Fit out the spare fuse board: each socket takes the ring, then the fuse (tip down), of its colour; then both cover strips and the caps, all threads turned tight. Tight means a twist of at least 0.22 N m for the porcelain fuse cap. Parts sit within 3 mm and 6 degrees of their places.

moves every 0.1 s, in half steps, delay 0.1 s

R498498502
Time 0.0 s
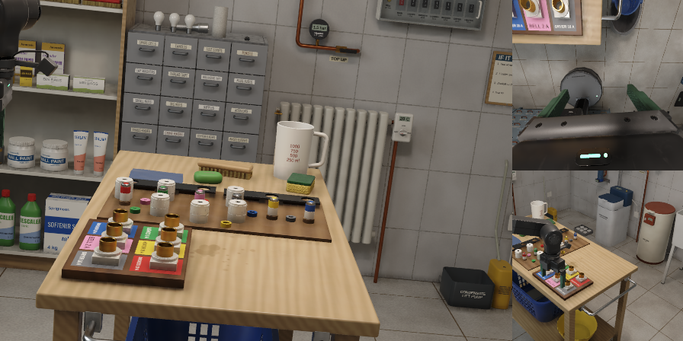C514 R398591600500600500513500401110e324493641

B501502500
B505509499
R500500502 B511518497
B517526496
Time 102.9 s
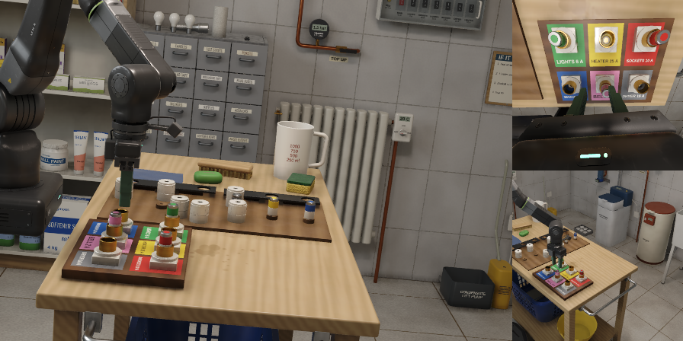C514 R448622660501600499512499401040e405500711

R565490589500456500500
R565494591500458500500
R567496592502462500500
R567498592502464500500
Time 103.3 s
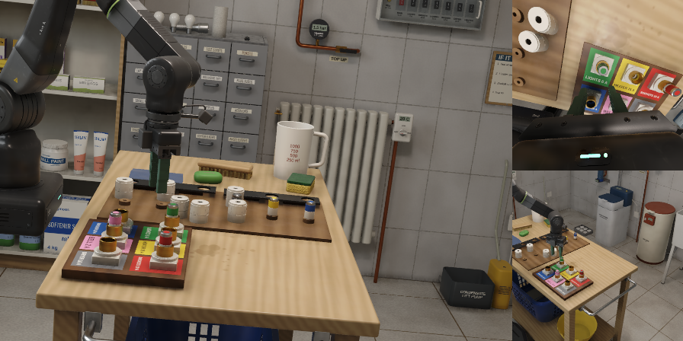C514 R462620679500600499543499410040e408499720

R567500592500466500500
R567498592500466498500
R565498591502466498500
R565500589502466500500
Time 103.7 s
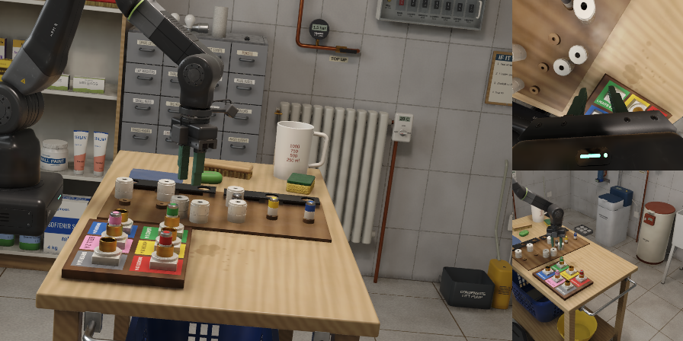C514 R477620698500600499564500424040e413500728

R565504589500464500500
R567508590500460498500
R565516589500456498500
R561524585502458500500
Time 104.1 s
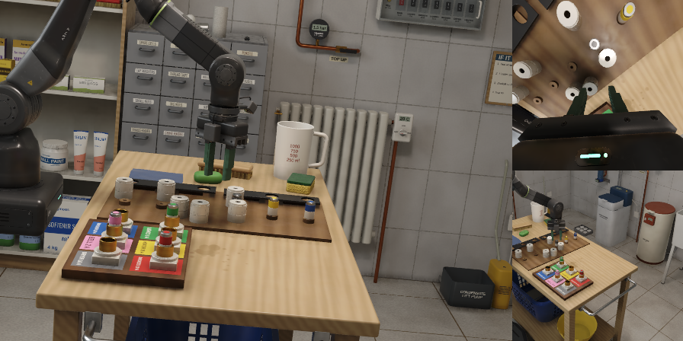C514 R491622717500600499583500445040e421504736

R549534570502466500500
R535540550500476498500
R519536526500484498500
R507526511500490498500
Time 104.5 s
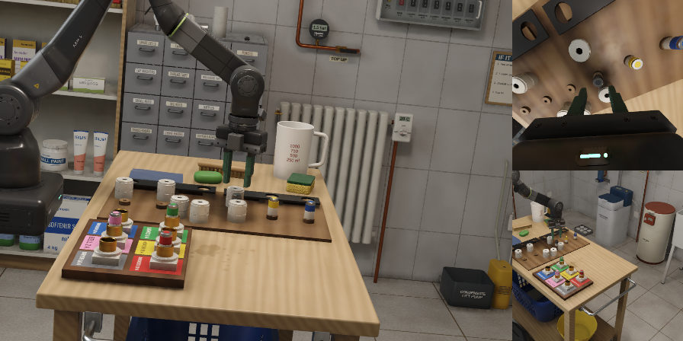C514 R501629731500600499594500465040e431510743

R500512502
hold
R498500500
hold
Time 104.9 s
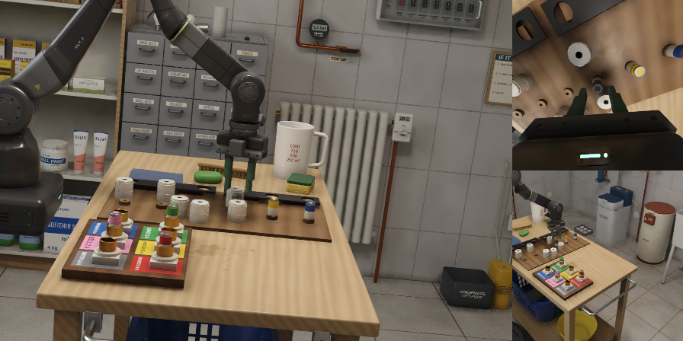C514 R502632731500600500595499468040e433512744

hold
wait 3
R498498498
hold
R498498498
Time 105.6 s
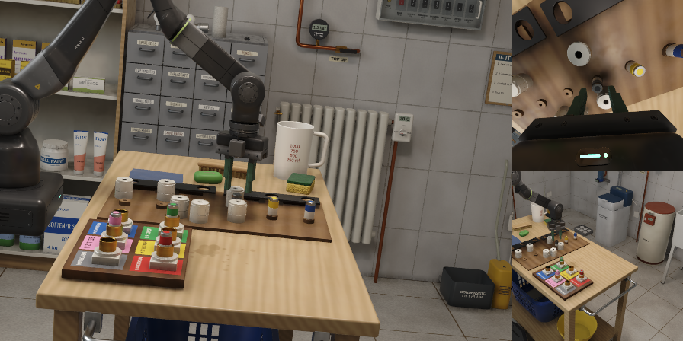C514 R502632731500600500595499468040e433512744

hold
hold
R498508502
R498520502
R498526502
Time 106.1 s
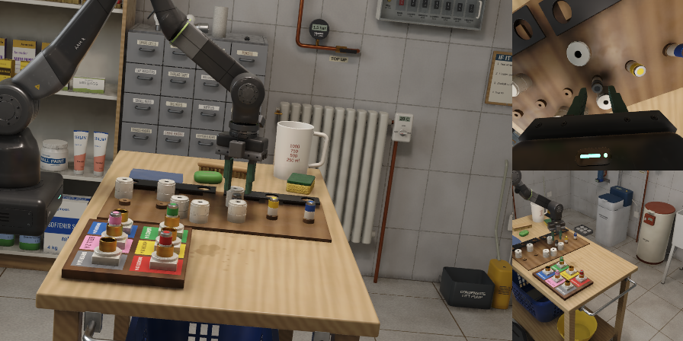C514 R502633731500600500595499468040e433512744

R498524500
R498518500
R498514500
hold
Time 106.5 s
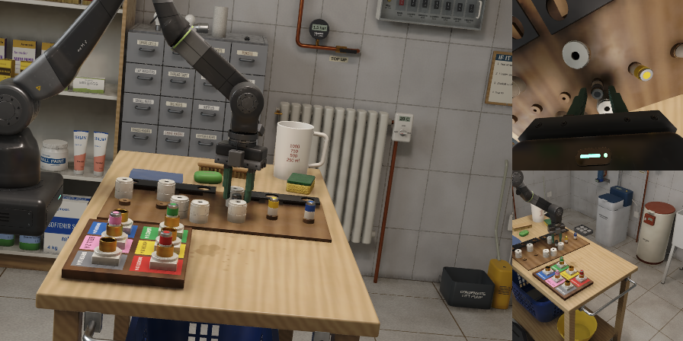C514 R502638731500600500595499468040e436514744

hold
R498498500500500500460
hold
hold
hold
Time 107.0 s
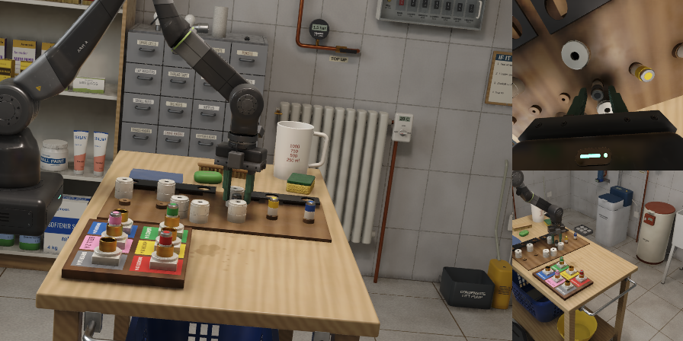C514 R502639731500600500595500468033e437515744

hold
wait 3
R498484500
R498466500
R496438498
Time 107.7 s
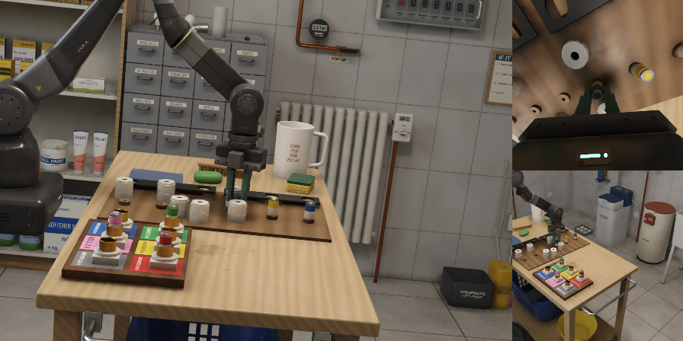C514 R502638731500600500595500468022e436514744

R493418491
R481414470
R468428446
R454456425
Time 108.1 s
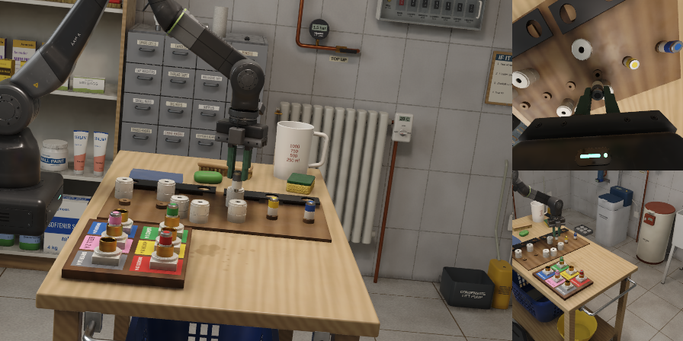C514 R500623728501600500595499468022e427508742

R447480412
R444494405
R446498406
R446500406
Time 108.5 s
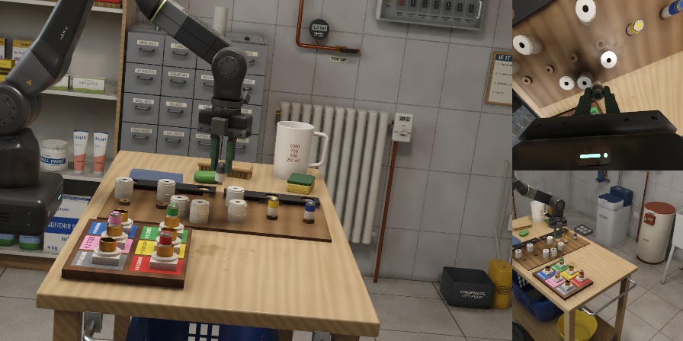C514 R490617711501600500595500468022e419503734

R444500405
R444498407
R444498407
R444498407
